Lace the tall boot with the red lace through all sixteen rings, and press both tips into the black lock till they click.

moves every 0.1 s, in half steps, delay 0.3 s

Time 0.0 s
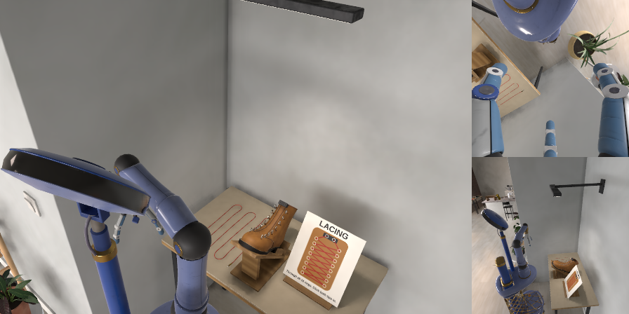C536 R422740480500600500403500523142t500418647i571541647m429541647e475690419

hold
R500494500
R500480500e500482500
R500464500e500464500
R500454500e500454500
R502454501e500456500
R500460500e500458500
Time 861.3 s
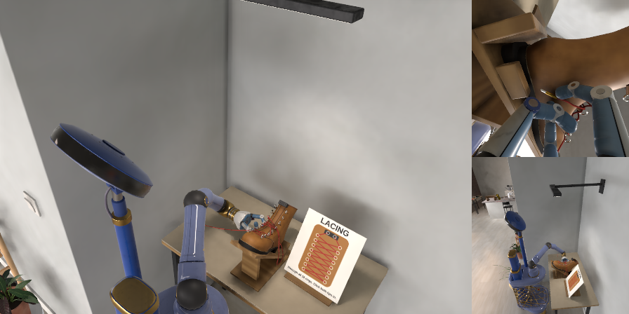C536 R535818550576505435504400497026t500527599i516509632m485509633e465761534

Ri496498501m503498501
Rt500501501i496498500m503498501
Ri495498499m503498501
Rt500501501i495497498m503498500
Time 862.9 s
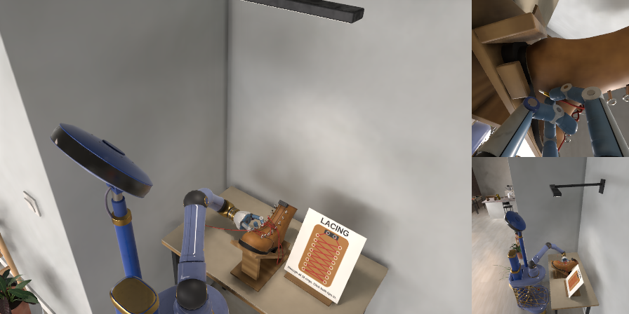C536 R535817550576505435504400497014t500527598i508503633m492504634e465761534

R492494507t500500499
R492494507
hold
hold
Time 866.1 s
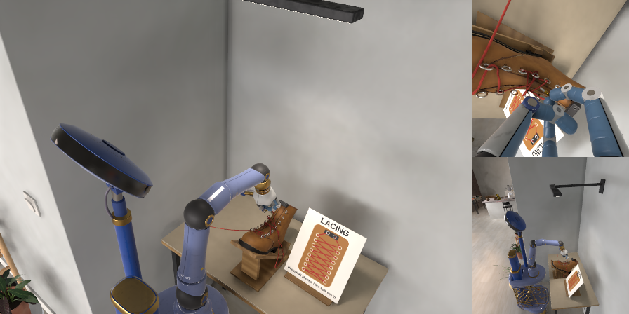C536 R539781548520595525549468581013t500527598i507503633m491503634e475716470

R507504499487444470500
R504504500487446466500
R504506500487448466500
R505506502487448466500
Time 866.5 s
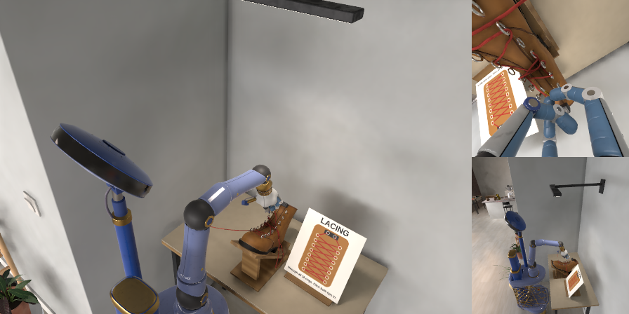C536 R541782547526593526510471595013t500527598i507503633m491503634e474716469

R505506502486448467500
R506506501487448466500
R506508501486450467500
R509512504486456472500
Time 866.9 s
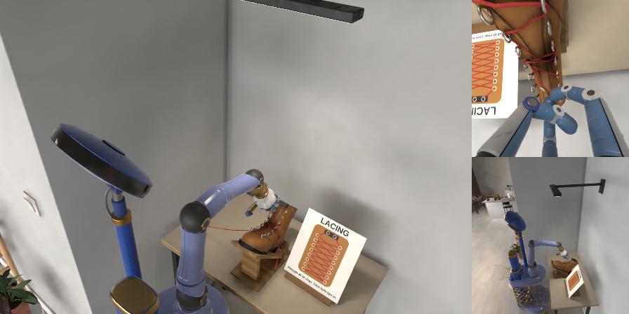C536 R543783548539587530462486591013t500527598i507503633m491503634e471715465

R515516507486462478500
R519520511485468485500
R521522512486472487500
R518520508492484494500
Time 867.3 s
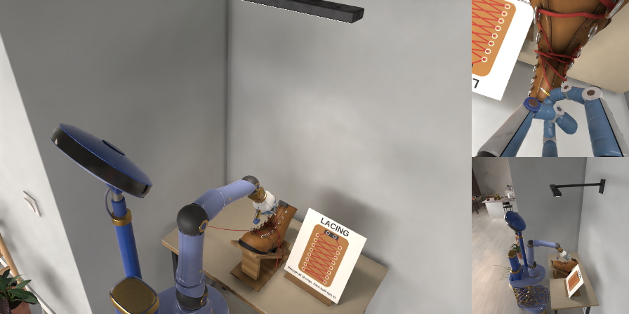C536 R545785549545583534436503577013t500527598i507503633m491503634e471715464

R514516504
R507510503500500500500
hold
hold
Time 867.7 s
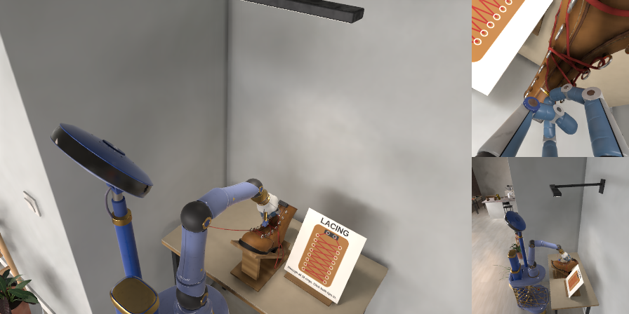C536 R549789551545583534427511568013t500527598i507503633m491503634e473716467

hold
hold
hold
hold
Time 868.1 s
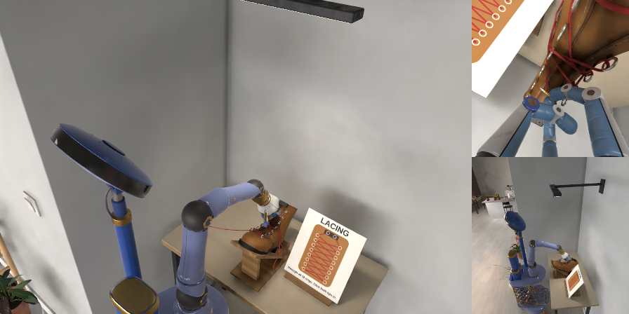C536 R549790551545583534427511568013t500527598i507503633m491503634e473716468

hold
R505500498
R511500494
R512500492
R510500493
R507502494
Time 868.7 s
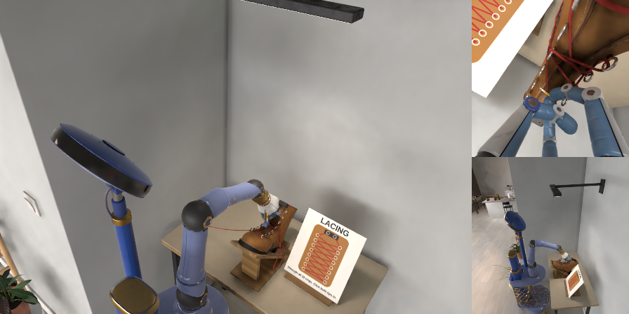C536 R550790550545583535427511568013t500527598i507503633m491503634e474716468

R508502497
R504500495
R503498493
R502500495
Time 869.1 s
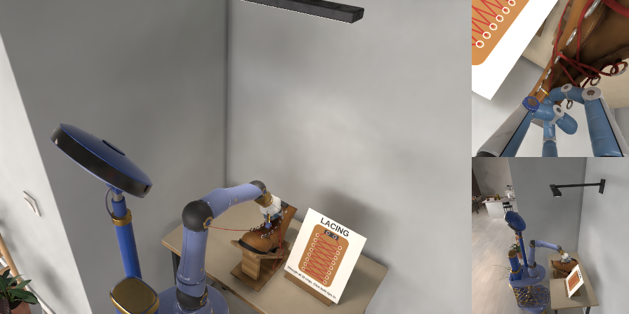C536 R552790549545582535427511568013t500527598i507503633m491503634e474716468

R503502497
R505502498497502497500
R506502496493506490500
R504502495492508490500
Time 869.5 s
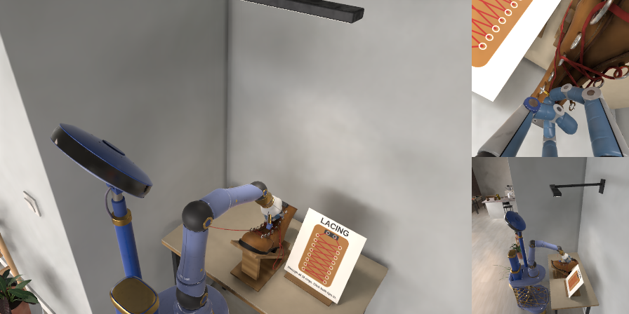C536 R552790548545582535427511568013t500527598i507503633m491503634e474716468

R504500495492510490500
R506500496493508490500
R505500498
R502500496
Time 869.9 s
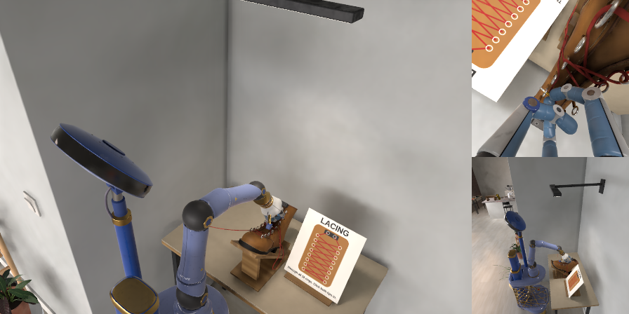C536 R554790547552581528432520571013t500527598i507503633m491503634e474716469

Rt500500499
hold
Rm503499499
R500500500
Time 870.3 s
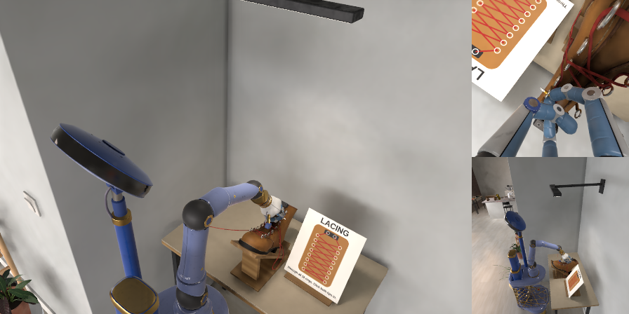C536 R555790547554580526434522572014t500527598i507504633m491504634e474716469

R492502507
R484502517t500500501
R477496518
R476490514499502502500
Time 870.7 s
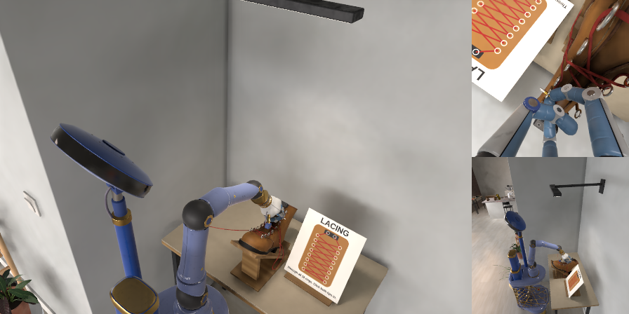C536 R554791547554580525434522572013t500527597i507504633m491503634e474716469

R479484504504510511500
R482480496510520522500
R486478492516530533500
R487480490521536542500
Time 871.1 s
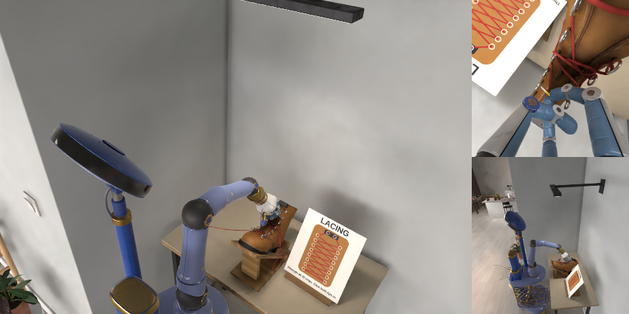C536 R549789550553581525435519574013t500527598i507503633m492502634e473716469

R487482490522538545500
R487484490522540545500
R490488493520544538500
R494494495517550532500
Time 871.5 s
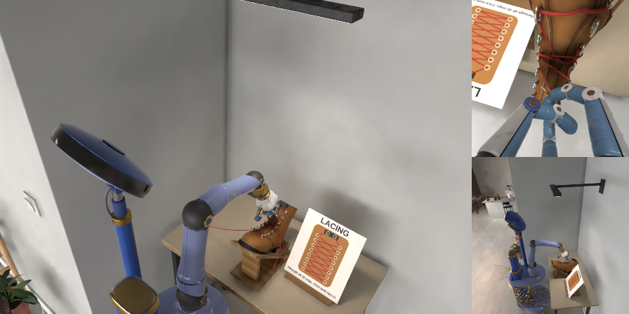C536 R545784547532591526458489590013t500527598i507503633m492502634e474716469

R495496496513556525500
R496498498511558520500
R496498498509560519500
R496498498509560519500
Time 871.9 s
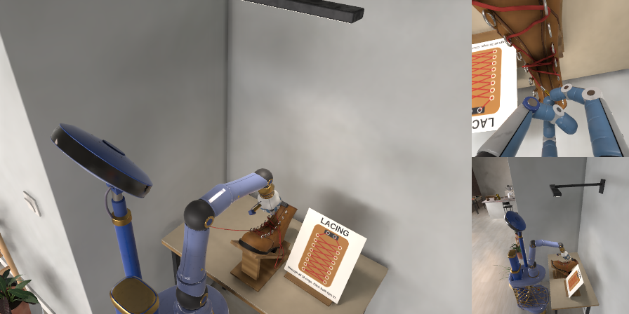C536 R543783546522594527498472596013t500527598i507503633m492502634e475716469

R496498498509560519500
R496498498510560518500
R498500499510558518500
R498500499510558518500
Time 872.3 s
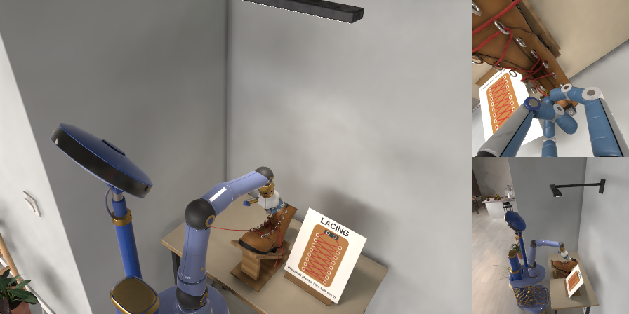C536 R542783546521595525538469587013t500527598i507503633m492502634e476716471

R496500500510560518500
R493502501508562517500
R492504503506562516500
R493504506506560516500
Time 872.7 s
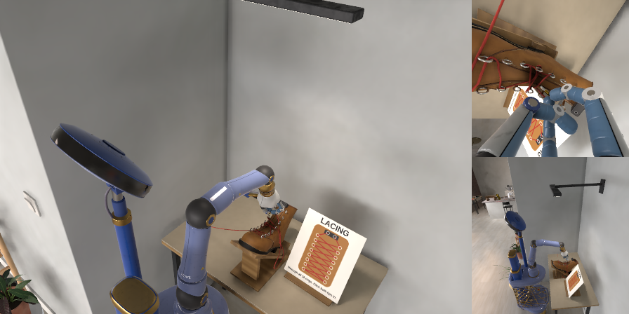C536 R541783546519596523575471560013t500527598i507503633m492502634e476716471

R492504507506560516500
R492504507507562514500
R490506507505562513500
R491506505504562515500
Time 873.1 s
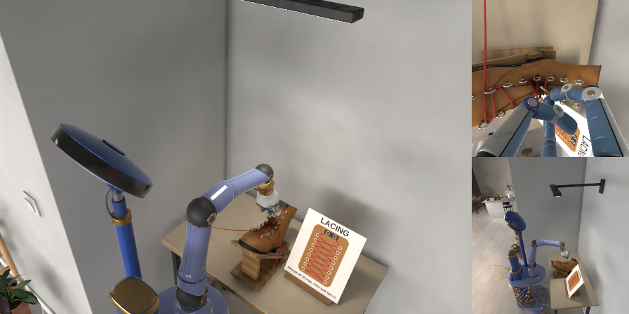C536 R540784547517597519596480519013t500527598i507503633m492502634e477717474

R493506506506562516500
R492506507504558511500
R486512511494550495500
R479518517480538480500
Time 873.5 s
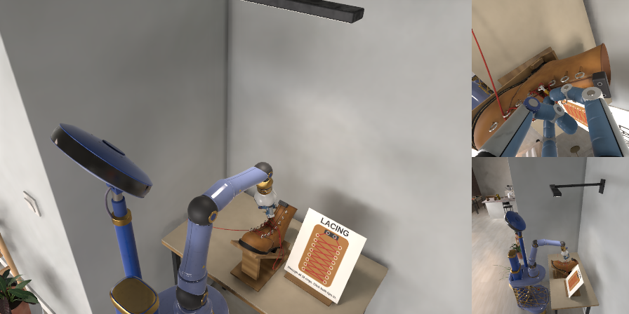C536 R538785548514598516596491473013t500527598i507503633m492502634e477717476

R476522520469530466500
R475524522462524459500
R477528522459520455500
R478532519457516454500
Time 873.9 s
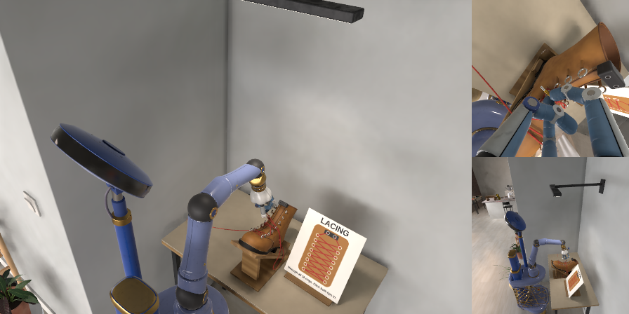C536 R535789550528596498581475447013t500527598i507503633m492502634e476719483

R483538514455512454500e468546600
R487540509454508455500e464556600
R493544506456508456500
R499546502460506458500
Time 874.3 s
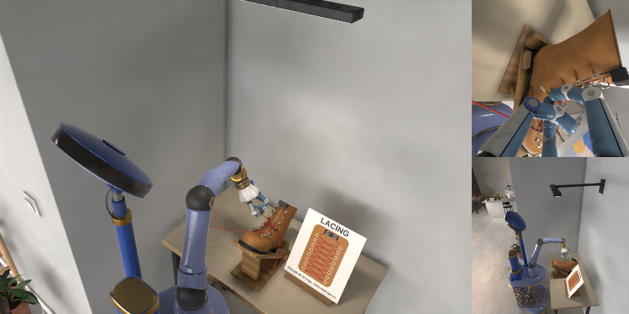C536 R531795553554577466560437451013t500527598i507503633m492502634e472726501

R504548495463504461500
R509548491467504466500
R512544488475502469500
R514538489481500474500
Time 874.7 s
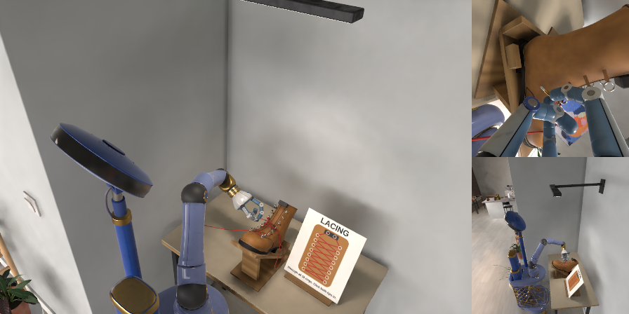C536 R531804553570545444535411472013t500527598i507503633m492502634e465740519

R514528489489500486500
R514518489
hold
R502502496500500500500
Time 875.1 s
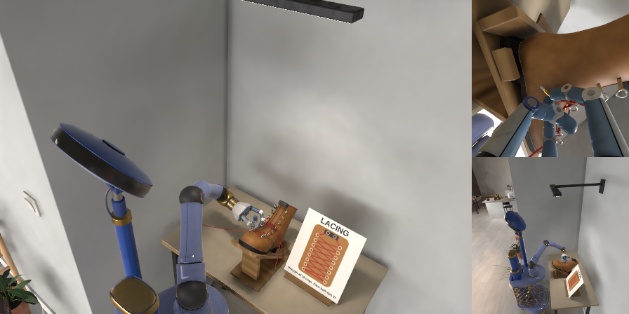C536 R534811551575523438518403486013t500527598i507503633m492502634e463751528

hold
R500500500
Ri507504505m494504504
Ri503502503m497503503
